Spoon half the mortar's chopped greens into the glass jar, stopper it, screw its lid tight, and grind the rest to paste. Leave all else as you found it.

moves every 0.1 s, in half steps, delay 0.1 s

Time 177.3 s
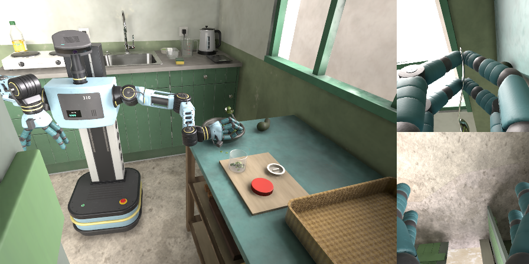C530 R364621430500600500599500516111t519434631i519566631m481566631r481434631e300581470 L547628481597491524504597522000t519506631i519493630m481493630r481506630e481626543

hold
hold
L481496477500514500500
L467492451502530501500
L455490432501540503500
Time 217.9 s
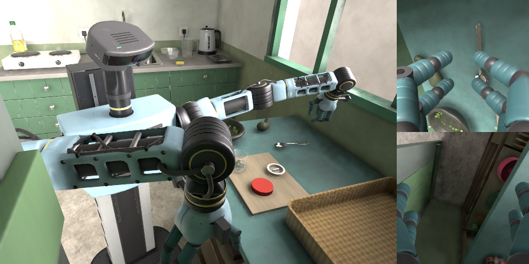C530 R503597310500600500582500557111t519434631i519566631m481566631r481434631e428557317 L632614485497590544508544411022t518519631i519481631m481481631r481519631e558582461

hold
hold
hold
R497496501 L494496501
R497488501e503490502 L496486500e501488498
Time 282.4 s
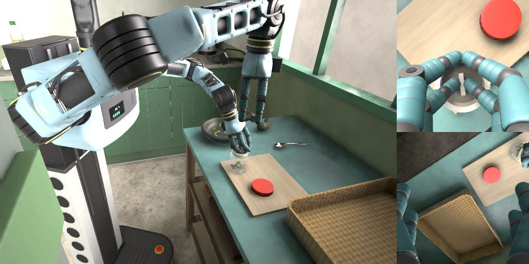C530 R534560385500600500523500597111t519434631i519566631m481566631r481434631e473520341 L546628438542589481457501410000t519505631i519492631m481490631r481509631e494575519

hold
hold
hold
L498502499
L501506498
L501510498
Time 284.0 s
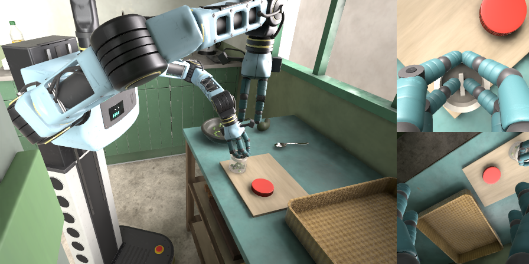C530 R534560385500600500523500597111t519434631i519566631m481566631r481434631e473520341 L546633438541589480456500410000t519505631i519492631m481490631r481508631e494577519

hold
hold
hold
hold
hold
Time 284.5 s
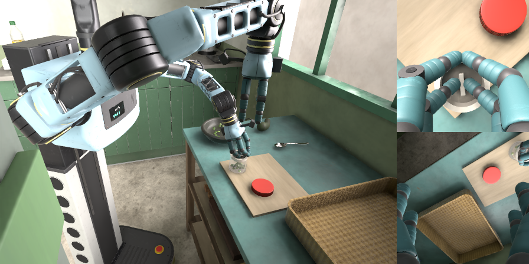C530 R534560385500600500523500597111t519434631i519566631m481566631r481434631e473520341 L546633438541589480456500410000t519505631i519492631m481490631r481509631e494577519

Lr500495498
Lt500502500i500500499m500503499r500498499
Lt500507500i500496500m500498499r500503499
Lt500508501i500493501m500496500r500505500
Li500495501m500496500r500505500
Lt500503500
Lm500499500r500501500
Li500499500
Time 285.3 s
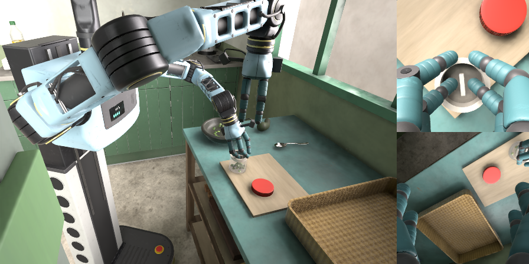C530 R534560385500600500523500597111t519434631i519566631m481566631r481434631e473520341 L546633438541589480456500410012t519514631i519486631m481486631r481514631e494577519

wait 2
L496492500
L496474500
L497452498
L498438499
L498440499
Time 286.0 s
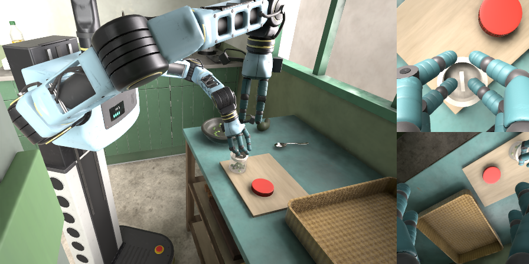C530 R534560385500600500523500597111t519434631i519566631m481566631r481434631e473520341 L546625438541589480456500410012t519514631i519486631m481486631r481514631e494575520

L498460499
L498480499
L498492499
hold
hold
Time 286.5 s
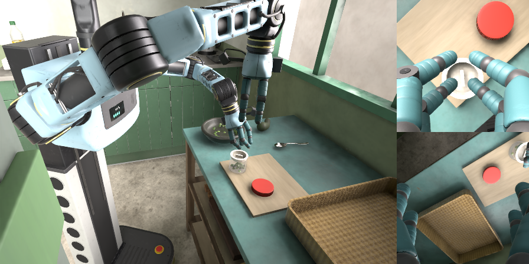C530 R534560385500600500523500597111t519434631i519566631m481566631r481434631e473520341 L546621438541589480456500410012t519514631i519486631m481486631r481514631e494573520

L504500486504504505500t500503500i500497500m500497500r500503500
L512502472507508511500t500514500i500486500m500486500r500514500
L519504462510512513500t500526500i500474500m500474500r500526500
L521502461510514513500t500533500i500466500m500466500r500534500
L520502460510514513500t500525500i500473500m500473500r500527500
L519502462510514513500i500484499m500484499r500516499
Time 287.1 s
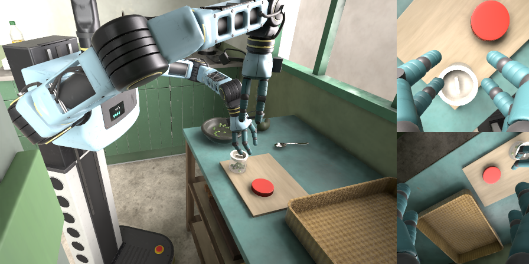C530 R535560385500600500523500597111t519434631i519566631m481566631r481434631e473520341 L549622432532593483450501414071t519545632i519458632m481458632r481542632e501574510

L520502460510514513500r500507499
L520502460510514513500
L521502461510514513500
L520504460510514513500
L519502462510514513500e528486432
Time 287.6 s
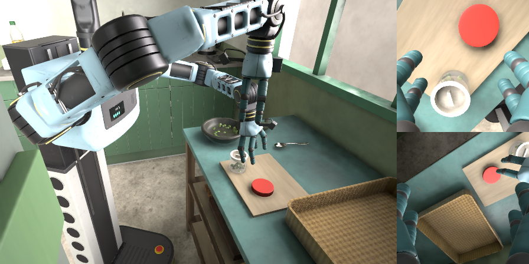C530 R534560385500600500523500597111t519434631i519566631m481566631r481434631e473520341 L554623424520597488441502420089t519553631i519447631m481447631r481552631e508575497

L519502462510514513500e524486430
L518504464510514513500
L518506464510514513500
L517508468510514513500
L516510470510512513500
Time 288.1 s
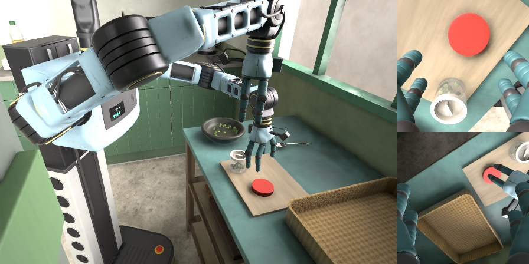C530 R534560385500600500523500597111t519434631i519566631m481566631r481434631e473520341 L558625416507600495432501426090t519553631i519447631m481447631r481553631e512572482

L513512475510510511500
L509514477506508509500
L506520483504506505500
L506524487
L504528490
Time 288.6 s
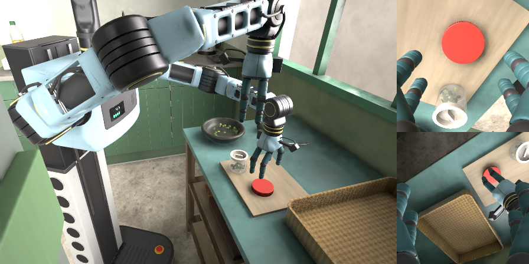C530 R534560385500600500523500597111t519434631i519566631m481566631r481434631e473520341 L561628411499600500427499431090t519553631i519447631m481447631r481553631e512572470

L501530494
L499532497
L498534499
L497534501
L497532501
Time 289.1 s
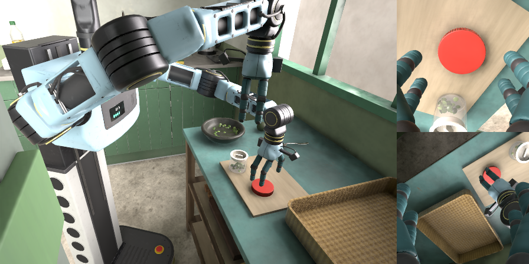C530 R534560385500600500523500597111t519434631i519566631m481566631r481434631e473520341 L562636410499600500427499431090t519553631i519447631m481447631r481553631e512575468

L497522501
hold
hold
hold
hold
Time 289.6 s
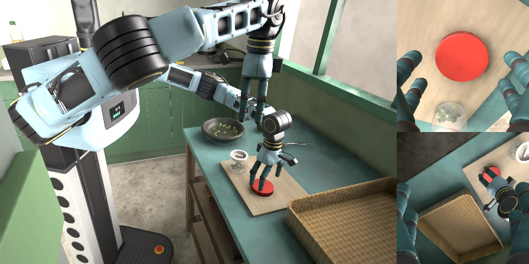C530 R534560385500600500523500597111t519434631i519566631m481566631r481434631e473520341 L562639410500600500427500431090t519553631i519447631m481447631r481553631e511576468

hold
hold
L498498503
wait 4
L494520501t500498500i500504500m500504500r500496500
L494540501499500497500t500492501i500513501m500513501r500487501
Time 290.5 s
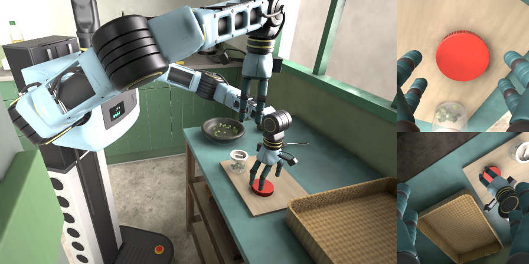C530 R534560385500600500523500597111t519434631i519566631m481566631r481434631e473520341 L562640411500600500427500431089t519552631i519448631m481448631r481552631e511577468

L494550501t500496500i500505500m500505500r500495500
L497544501t500497500i500504500m500504500r500496500
L497530501t500498499i500503499m500503499r500497499
L497514501t500497500i500504500
Lt500496500i500505500m500504500r500496500
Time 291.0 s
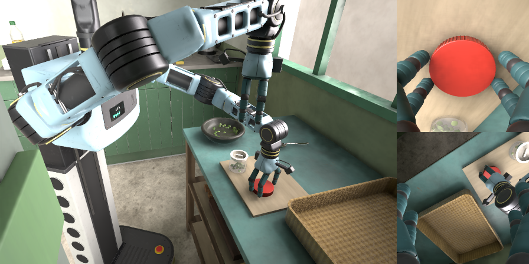C530 R534560385500600500523500597111t519434631i519566631m481566631r481434631e473520341 L561648411500600500427500431073t519546631i519457631m481457631r481543631e510580467

Lt500496500i500505500m500501500r500495500
Lt500496500i500500499r500499500
Lt500496500i500499500
Lt500498500i500505500m500505500r500495500
Lt500486498i500525497m500524497r500476497
Lt500475495i500542489m500541490r500460490
Lt500469492i500548483m500548484r500452484
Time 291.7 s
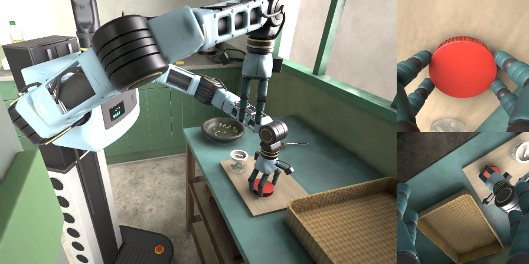C530 R534560385500600500523500597111t519434631i519566631m481566631r481434631e473520341 L561649411501600500427500431064t519540631i519460631m481459631r481541631e510580467

L497482501
L497452501t499471493
L497424501r500453483e513466510
L497410501502500501500e514458508
L495410504
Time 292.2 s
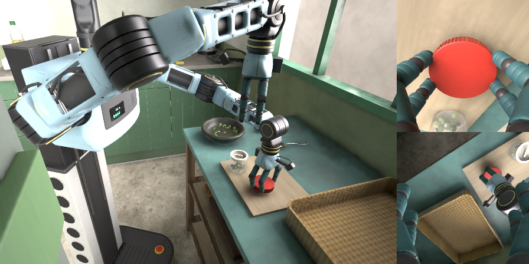C530 R534560385500600500523500597111t519434631i519566631m481566631r481434631e473520341 L561640411501600500427500431061t519538630i519461631m481460631r481540631e511576469

L492416509
L480432528
L464454555
L445476581
L434492600
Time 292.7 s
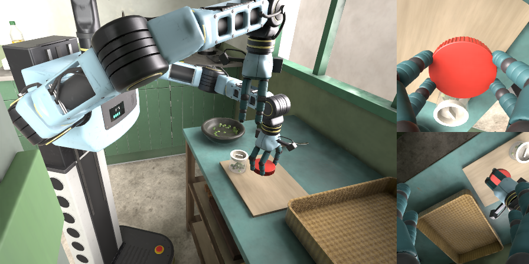C530 R534560385500600500523500597111t519434631i519566631m481566631r481434631e473520341 L558626416501600500427501432061t519538630i519461631m481460631r481540631e512572482

L428500609
L426504612e460498623
L437504591
L459502555
L481502523
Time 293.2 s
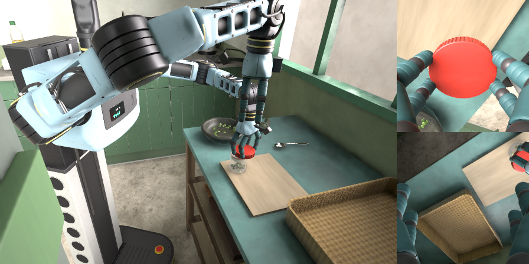C530 R534560385500600500523500597111t519434631i519566631m481566631r481434631e473520341 L544626438502600500427501432061t519538630i519461631m481460631r481540631e505572505

hold
L497500501501500503500
hold
hold
R497526512514518508500t500505500i500495500m500495500r500505500
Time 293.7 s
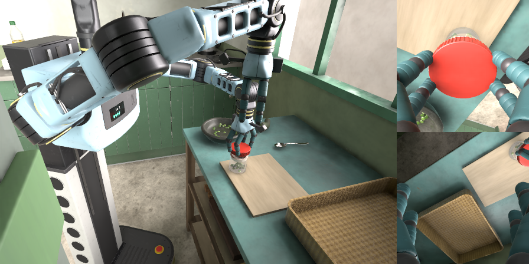C530 R534560385500600500523500597111t519434631i519566631m481566631r481434631e473520341 L543626439500600500427500432061t519538630i519461631m481460631r481540631e505572506

R498554522530534516500
R501576529542546523500t500505500
R502582532545550526500t500504500i500496500m500496500r500504500e515560460
R501584533545552526500t500504500i500496500m500496500r500504500e512560458
R498584534545552526500t500501500i500499500m500499500r500501500e508562456
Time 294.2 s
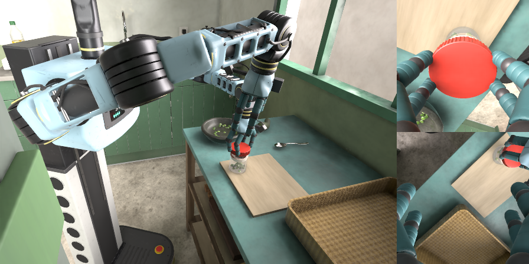C530 R535573391490596524549484586102t519441631i519559631m481559631r481441631e476530335 L543626439500600500427500432061t519538630i519461631m481460631r481540631e505572506

R497584536545554526500t500508501i500487502m500487502r500513502e503570450
R498586534547554527500t500501500i500498500m500498500r500502500e498572450
R498586534548552525500t500508501i500488502m500488502r500512502
R498586534548552525500t500497499i500504498m500504498r500496498
R498584534546552524500t500497499
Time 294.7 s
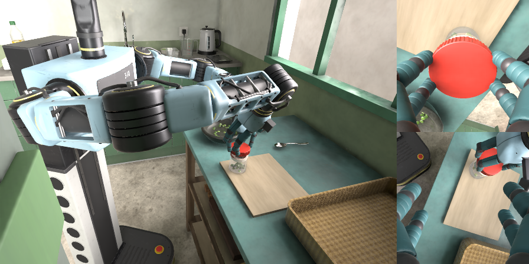C530 R535593401490578562583473548086t519448632i519550633m481550633r481450633e476545325 L543626439500600500427500432061t519538630i519461631m481460631r481540631e505572506

R495586535545554526500i500506498m500506498r500494498
R495586535545554526500
R497588536547554527500i500501500m500501500r500499500e472614469
R497588536548552525500e467624477 Lt499472494i501547483m501547483r501453483
R496586537546552524500e461630488
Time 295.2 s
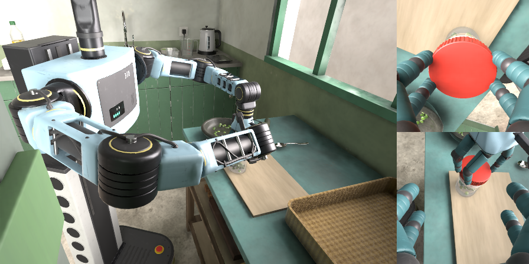C530 R535609408504555583598480508096t519444631i519556631m481556631r481444631e472566317 L543626439500600500427500432061t519538630i519461631m481460631r481540631e505572506

R496586537545552526500e456628499
R498586541542550523500e454628514
R503590544530536516500e467618538 Li501547483m501547483r501453483
R507596549e485596559 Li501547483m501547483r501453483
R510598556e499578574 Li501547483m501547483r501453483
